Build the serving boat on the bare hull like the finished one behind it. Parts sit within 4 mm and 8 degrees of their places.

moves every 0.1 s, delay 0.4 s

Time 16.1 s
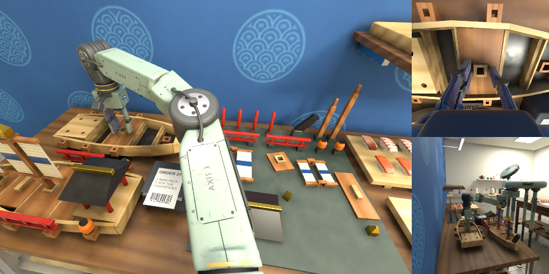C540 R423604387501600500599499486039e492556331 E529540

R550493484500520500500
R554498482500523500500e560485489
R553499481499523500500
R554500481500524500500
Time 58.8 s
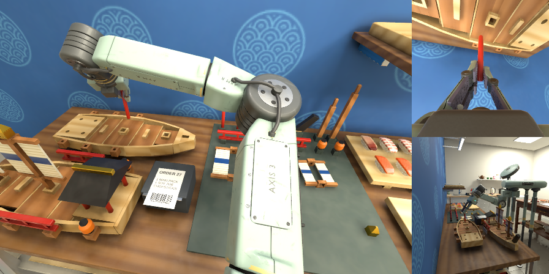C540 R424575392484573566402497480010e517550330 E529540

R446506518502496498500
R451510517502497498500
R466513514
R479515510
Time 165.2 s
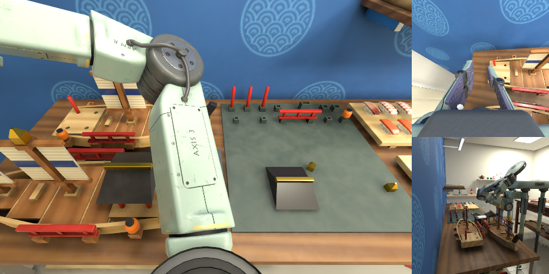C546 R395544346472562573595531509028e488543331 E500546

R554509518487515510500e552503492
R556509517486516510500e550502488
R554509516486515508500e546503486
R554508517487516508500e542506486
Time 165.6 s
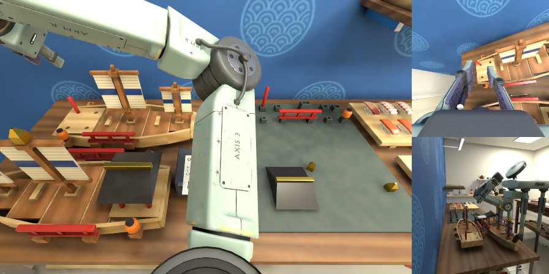C546 R418547355475572565588544484028e512544331 E500546

R555509518487518508500e541503482
R554510518487518507500e536504482
R552509518488517507500e531504483
R552510520488518506500e529499480
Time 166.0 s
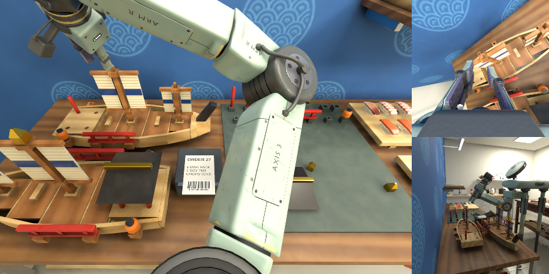C545 R442551363479581555574550455028e533547326 E500546

R554511521488519506500e525500482
R554511521488519505500e519506488
R551511521488519504500e514502489
R553512522489520503500e513494485
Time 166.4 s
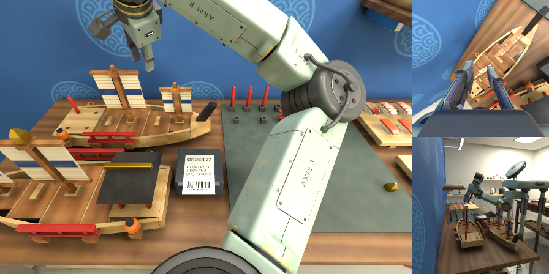C545 R469556372484589542550544426028e548548318 E500546

R552512521490519503500e510494488
R552512521490519503500
R552514522490519502500
R553515523490519501500
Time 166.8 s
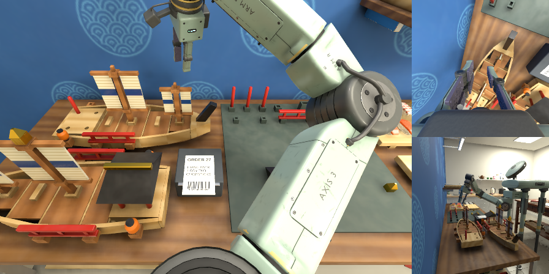C546 R489560381488594531526533410028e556548312 E500546

R553515522491519500500
R552516521492518499500
R552518520492518498500
R551520519493517498500
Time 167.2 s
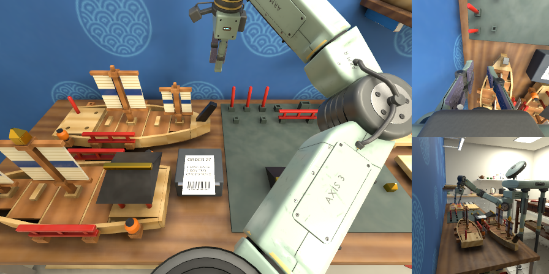C546 R512566391492598519498519402028e557549311 E500546

R551523518494516498500
R547526516494515498500
R535526512495512498500
R522524508497508497500
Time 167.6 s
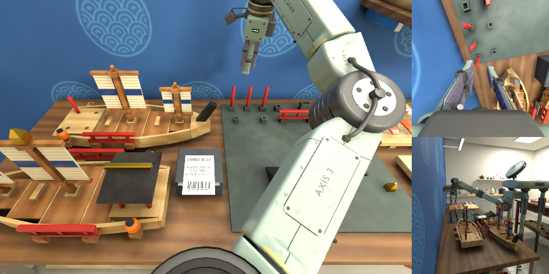C546 R534574400496600507471506404028e554550314 E500546

R511519504499505498500
R504514502500504499500
R502507501
hold
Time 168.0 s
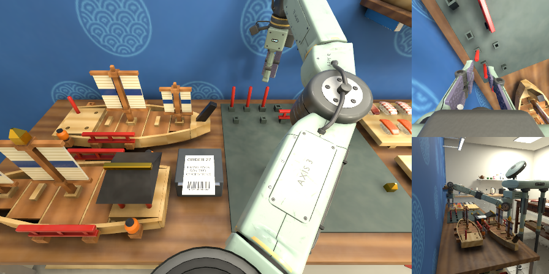C546 R550585405499600500454499411028e548553320 E500546

R499500500
hold
hold
hold
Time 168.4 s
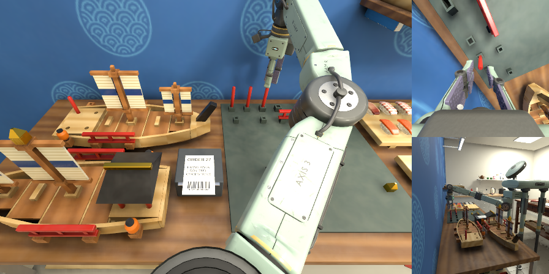C546 R552589406500600500451500413028e549555320 E500546

R500504500
R500509500
R500514500
R500517500
R500516501
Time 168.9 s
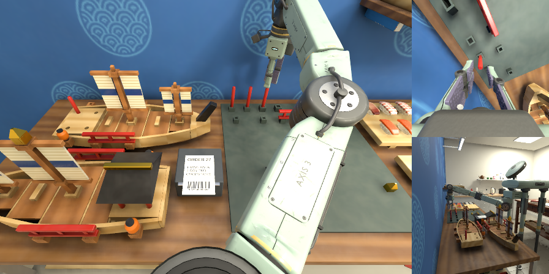C545 R551589406500600500451500413028e550555319 E500546

R500515500
R500511500
R500506500
R500502500
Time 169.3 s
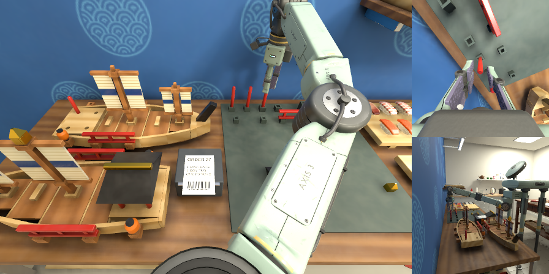C545 R551596406500600500451500413028e552559319 E500546

hold
hold
R500500500500500500472
hold
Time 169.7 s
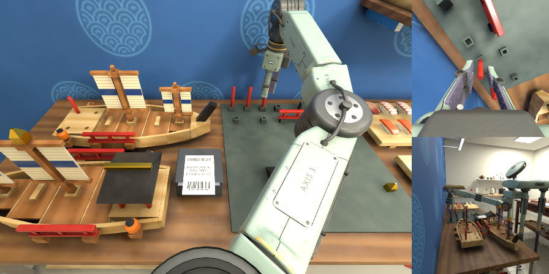C545 R551599406500600500451500413028e554561318 E500546

hold
hold
hold
hold
hold
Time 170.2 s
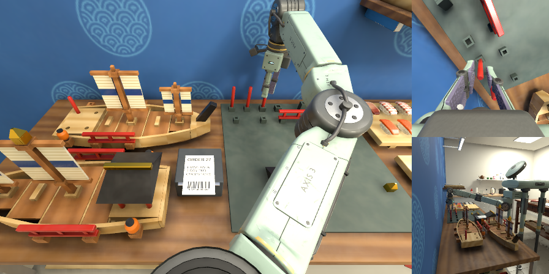C546 R551599406500600500451500413017e554561318 E500546

hold
hold
hold
R500493500
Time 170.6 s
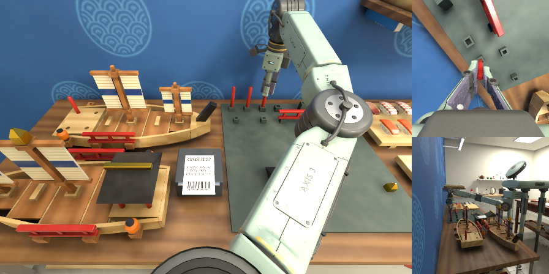C546 R551599406500600500451500413009e554561318 E500546

R500484500
R499475499
R497469497
R489466489
R481464479
